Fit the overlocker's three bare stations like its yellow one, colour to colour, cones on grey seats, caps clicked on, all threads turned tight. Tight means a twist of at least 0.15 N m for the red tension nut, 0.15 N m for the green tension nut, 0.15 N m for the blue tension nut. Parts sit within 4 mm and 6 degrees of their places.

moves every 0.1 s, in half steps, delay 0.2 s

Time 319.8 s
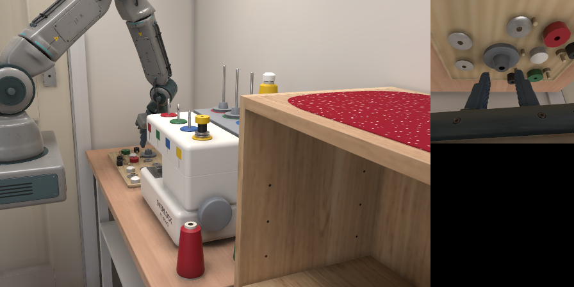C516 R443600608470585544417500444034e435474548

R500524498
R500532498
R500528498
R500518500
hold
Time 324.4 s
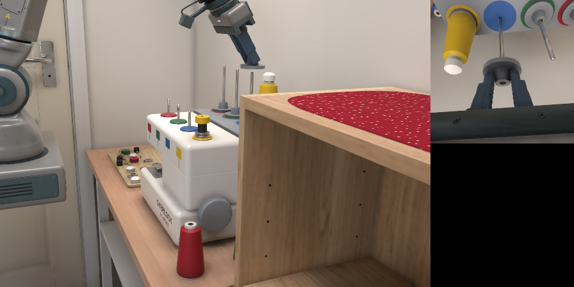C516 R521520501549585521460500592023e410447508

hold
R500504502
R500510502
R500514502
R500518500
R500528500
R500540500
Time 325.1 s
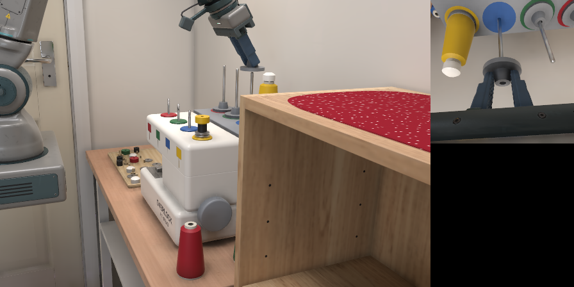C516 R521522502549585521460500592023e410447508

R500556500
R500566500
R500574500
R500574500
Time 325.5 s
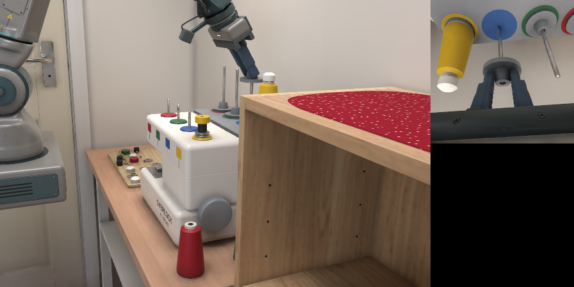C516 R521531502548585522460500592023e414448509

R498574500
R498570500
R500554500
R500536500
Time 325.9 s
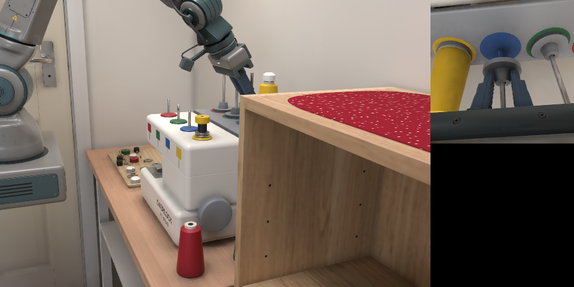C516 R521544502549585522460500592023e418450508

R500518500
hold
hold
R500502500500500500511
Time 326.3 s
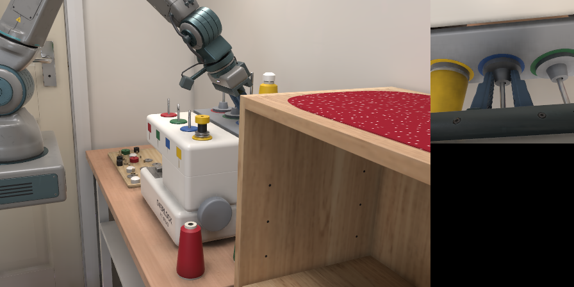C516 R521552502549585522460500592023e422452508

hold
hold
R500502500
R498498500
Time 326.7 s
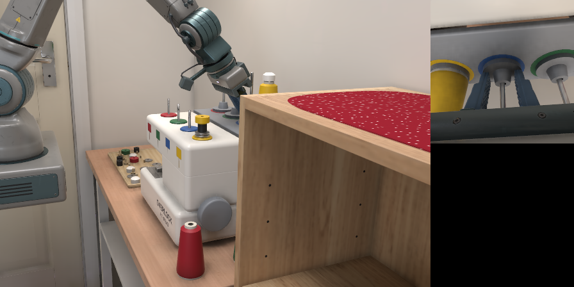C516 R521552502549584522460500592034e422452508

R492486496
R483468491498500500519
R469444482498498500500
R460432473500492502500
R454444461498462506500
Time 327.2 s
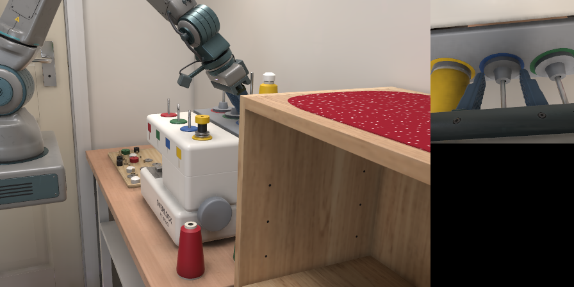C516 R519549501549585521460500592053e420451507

R453468453493428512500
R454488443489406513500
R452494441487402513500
R450494441485400509500
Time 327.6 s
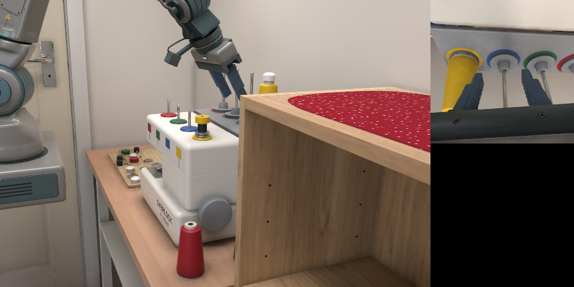C516 R511539494540587530440501580053e414448503

R450494439486402507500
R452496435484402505500
R454498433484402503500
R458500431484402499500
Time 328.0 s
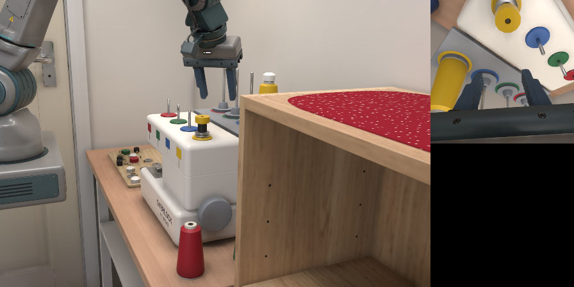C516 R501537482510592538403501524053e422452497

R460502429484402497500
R464506428484404493500
R469512426487404491500
R475518426489402489500
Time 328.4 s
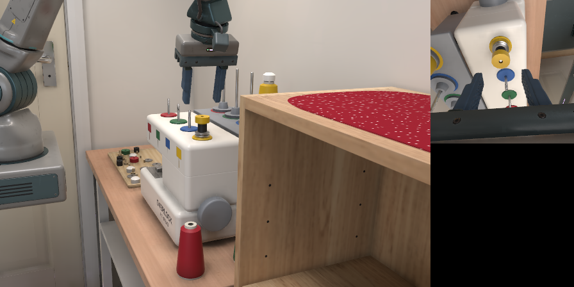C516 R491537467486596524413500451053e426454492

R481526427491402487500
R490534431493402486500
R498542436495402486500
R506550444497402486500
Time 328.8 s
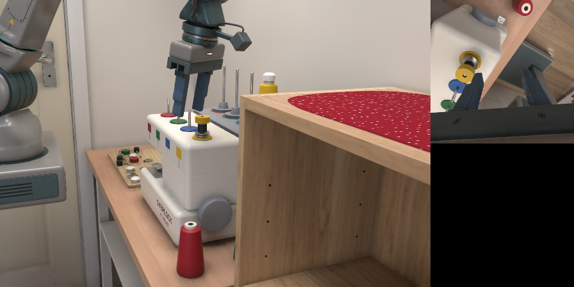C516 R487541454483598509455501411053e425454490

R509556452499402484500
R509562460503404484500
R508568466505408486500
R508590470505436490500
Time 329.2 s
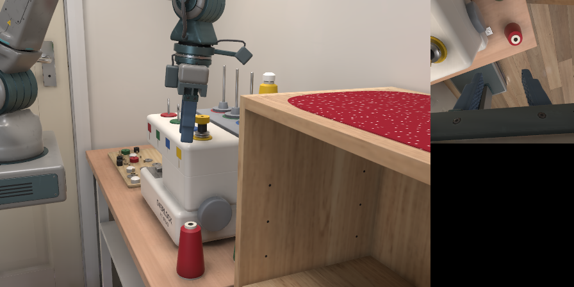C516 R488552441494600498528500404053e424455482

R504612474502466494500
R501614482
R501596492
R502566498
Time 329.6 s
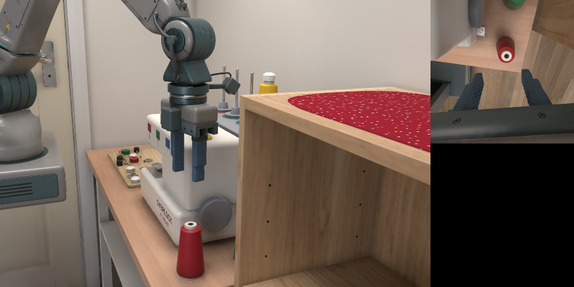C516 R489567436500600500562500421053e428460475

R500542500
R500520500
hold
hold
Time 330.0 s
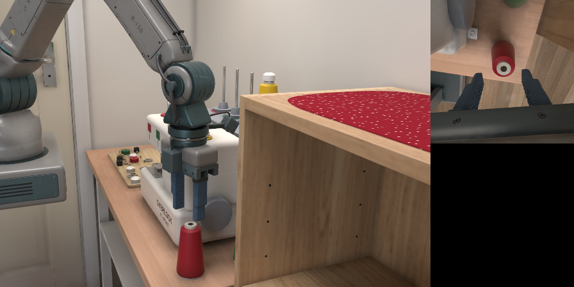C516 R489583435500600500562500422053e434466471

hold
R504508500
R508518499
R508534499
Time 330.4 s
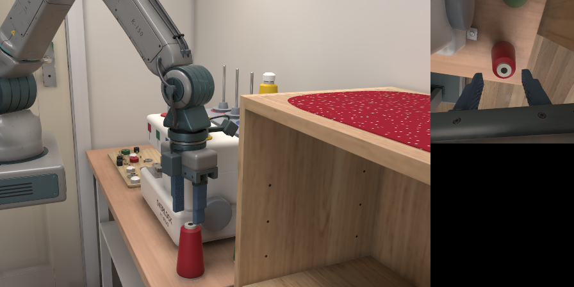C516 R489583435500600500562500422053e434466471

R502542500
R500540500
R500530500
R500514500
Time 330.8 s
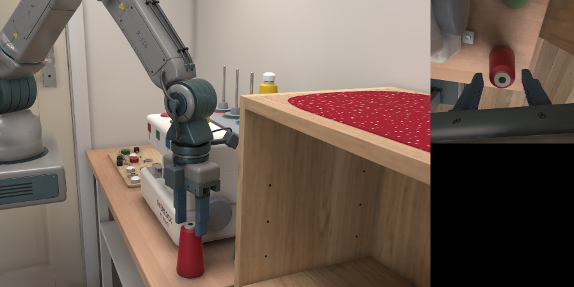C516 R490590435500600500562500422053e437469469

hold
hold
R500500500500500500460
R500500500500500500460
R500500500500500500460
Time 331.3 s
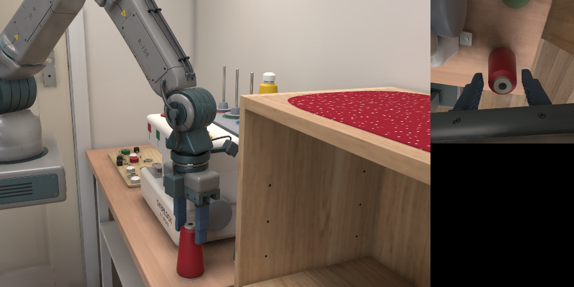C516 R490593435500600500562500422053e439471468

R500500500500500500490
R500498500500500500490
R500484500500500500490
R500464500
R500432500
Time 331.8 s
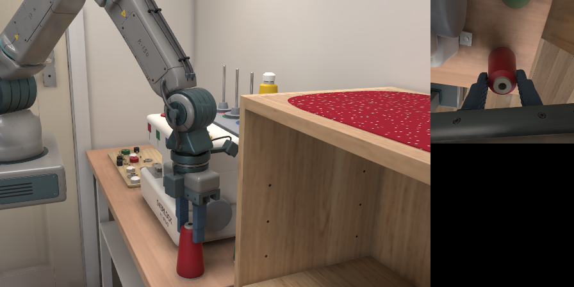C516 R490593435500600500562500422039e439471468

R500406500
R500388500
R500384500
R500384502
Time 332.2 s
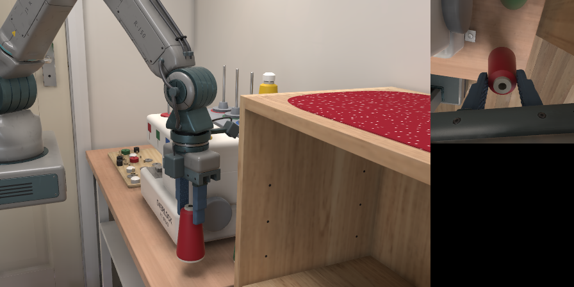C516 R490579435500600500562500422039e431463473

R500384504
R501384512
R505386520
R508388539
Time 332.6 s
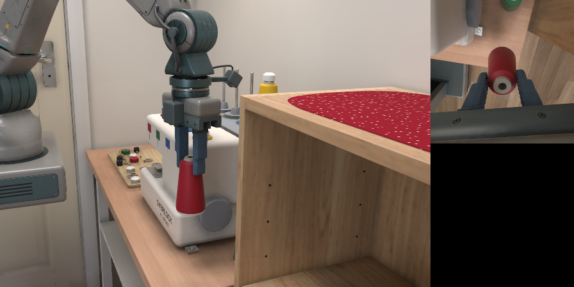C516 R490555435500600500562500422039e423456478

R508390557
R511400581
R514412599
R519424611
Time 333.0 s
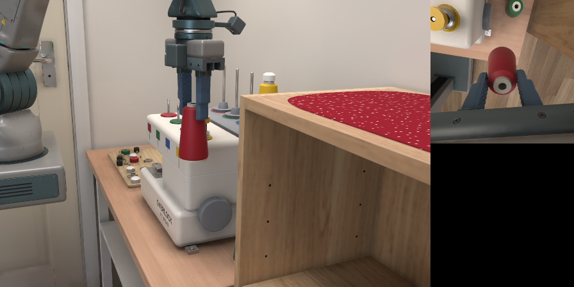C516 R492536442500600500562500422039e418452483

R521432618
R520440624
R518446625
R520450628
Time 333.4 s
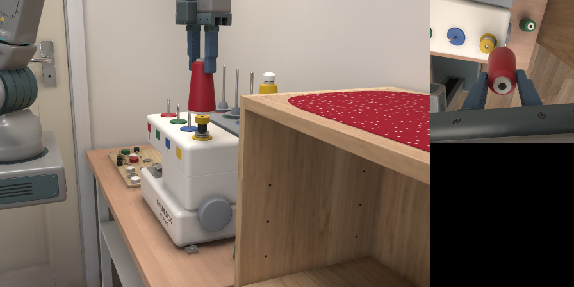C516 R495520463500600499562500422039e412448492

R520452628
R522454628
R520456630
R520458630502500500500
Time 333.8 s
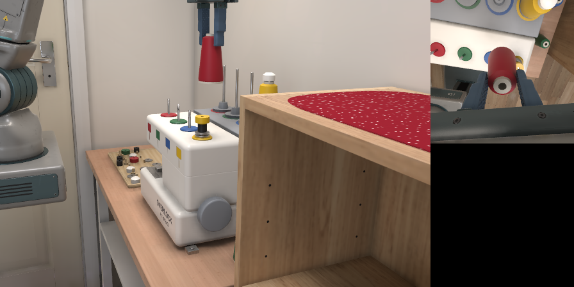C516 R498509488500600499562500422039e411447498

R520460630
R520464628
R520472624
R516496601
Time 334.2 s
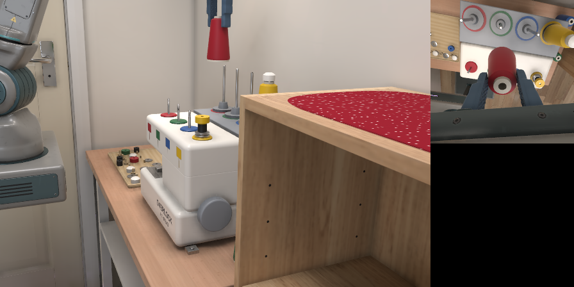C516 R502501514500600500562500422039e415449504

R511520573
R506530538
R501528514
R500516502
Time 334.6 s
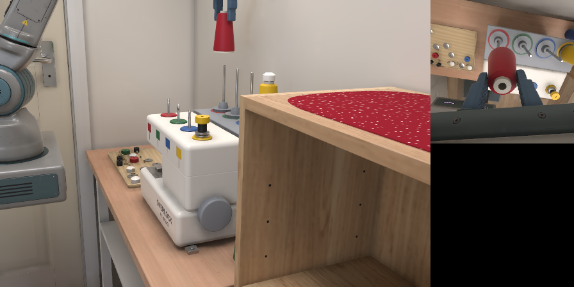C516 R505499535500600500562500422039e422452510

hold
hold
R500504498
R500510498
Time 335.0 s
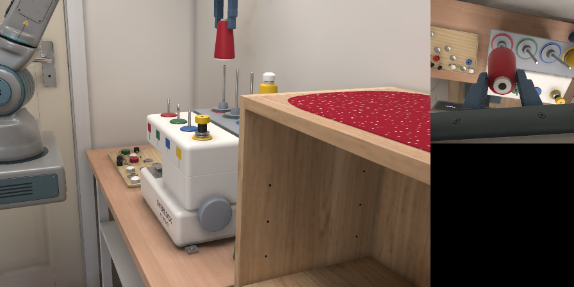C516 R505503537500600500562500422039e422452511

R502512498
R502512500
R500514500
R500516500
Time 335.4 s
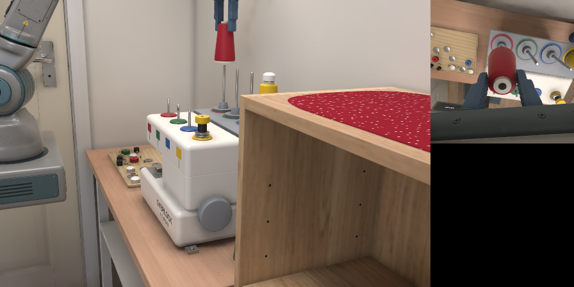C516 R506505536500600500562500422039e422452511

R500524500
R500536500
R500552500
R500562500
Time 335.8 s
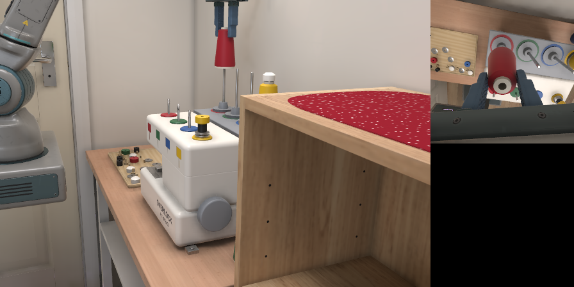C516 R506510536500600500562500422039e422452511

R500568498
R500570498
R500570500
R500566500
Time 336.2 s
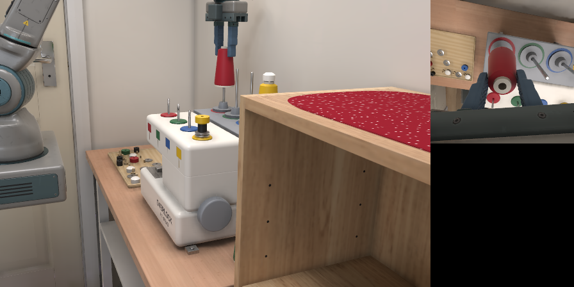C516 R506523536500600500562500422039e423452511

R498550500
R498532500
R500516500
R500506500
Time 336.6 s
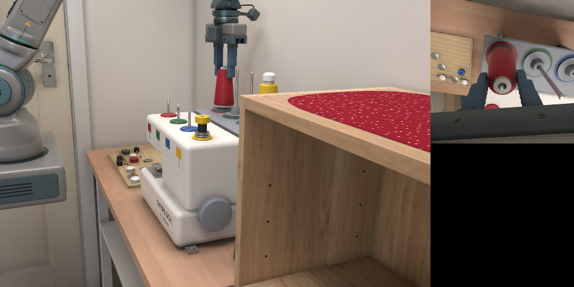C516 R506534536500600500562500422039e424453511

hold
hold
R500502500500500500512
hold
hold
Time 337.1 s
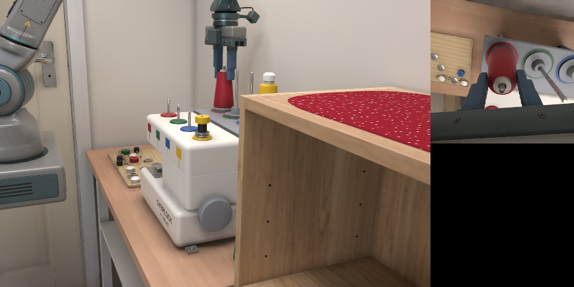C516 R506534536500600500562500422039e424453511

hold
R500490500
R500474500
R503450490500500500520
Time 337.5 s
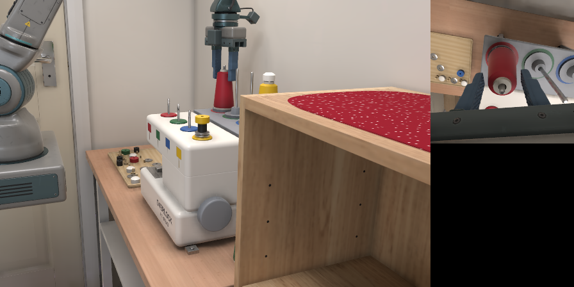C516 R506535536500600500562500422051e425453511

R504428472
R508430438500504500500
R513454397500508500500
R516488369500510500500
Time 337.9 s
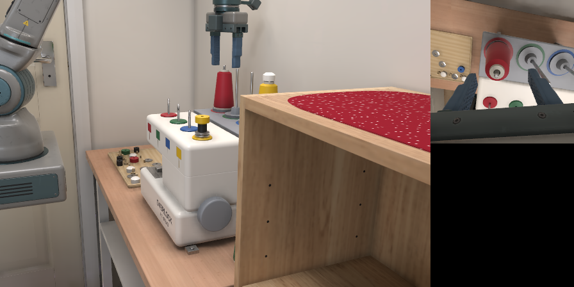C516 R506522531500600500562500421071e422452509

R517512357500512500500
R517526359500512500500
R517536361500512500500
R519542361498512500500
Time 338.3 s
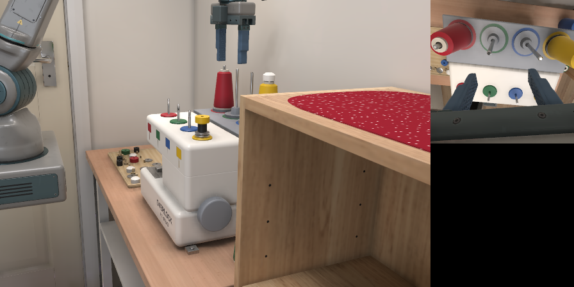C516 R510523504500600500555500417071e423452502

R517546363498512500500
R517548365498512500500
R517550365500512500500
R516558369500512500500
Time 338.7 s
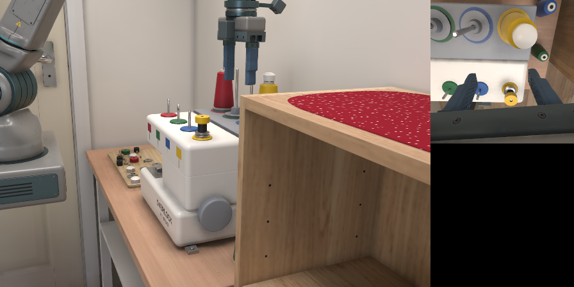C516 R513530480500600500549500413071e427455495

R516568375500512500500
R513588393498510500500
R511608415
R508626442
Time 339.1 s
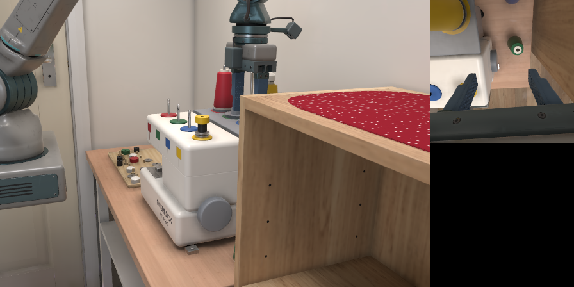C516 R517545452500600500541500409071e437464482

R504634468500502500500
R501626488
R500608498
R500582502
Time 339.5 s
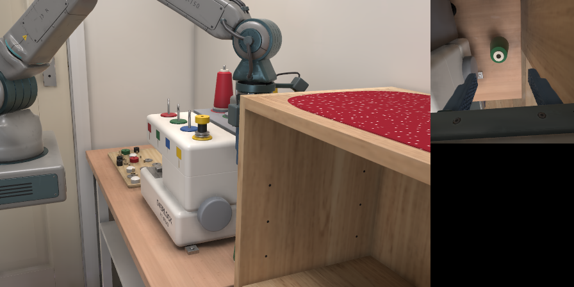C516 R518568444499600500540501408071e444472477

R500554502
R500528502
R500510500
hold
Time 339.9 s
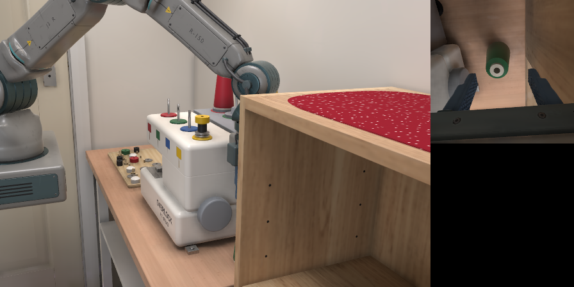C516 R518583444499600500540500408071e449479475

hold
hold
R502508500
R502520500
R502536500
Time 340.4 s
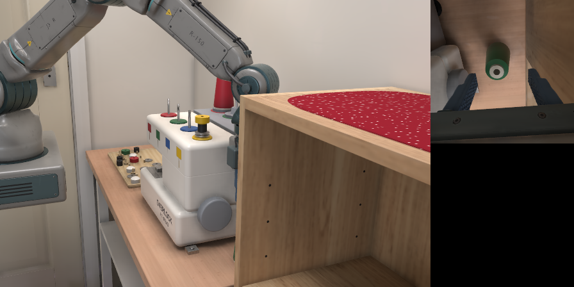C516 R518583444500600500540500408071e449479475

R500544500
R500540500
R500528500
R500514500
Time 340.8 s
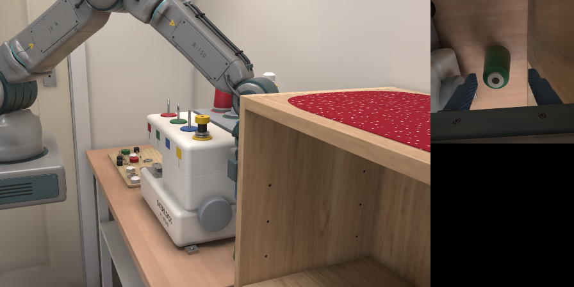C516 R518590444499600500540500408071e451482474

hold
hold
hold
R500498500500500498460
R500498500500500498460
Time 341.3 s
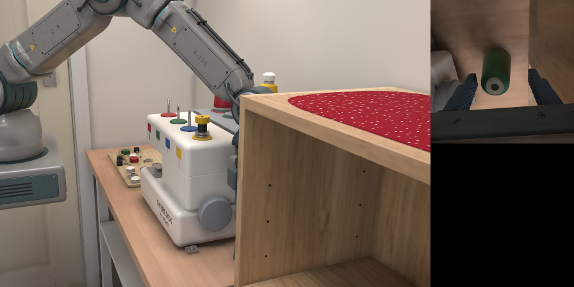C516 R518593444500600500540500408071e453484473

R500500500500500500460
R500500500500500502462
hold
hold
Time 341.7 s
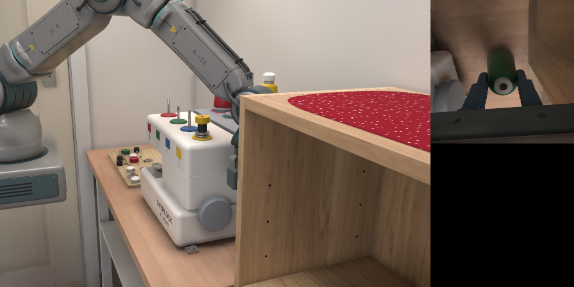C516 R518593444500600500540500408038e452484473

R500492500
R500476500
R500448500
R500418502
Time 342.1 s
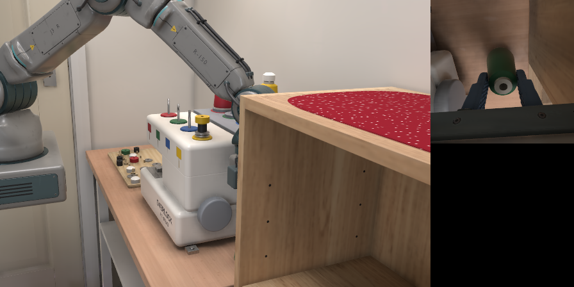C516 R518592444499600500540500408038e452484473

R500396502
R500384500
R498382500
R500382500
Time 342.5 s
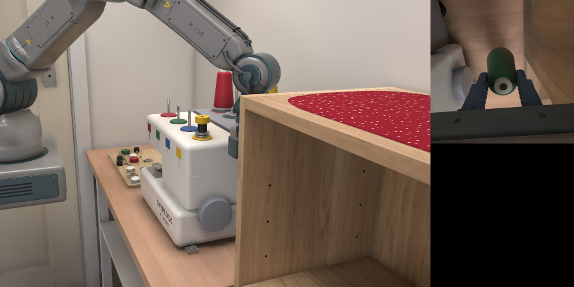C516 R518576444500600500540500408038e448477475

R498384508
R495386518
R488388535
R481392555
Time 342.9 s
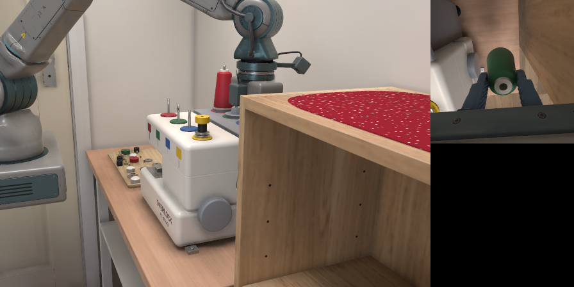C516 R518552445500600500540500408038e442469478

R475400575
R470410594
R469422606
R471428614
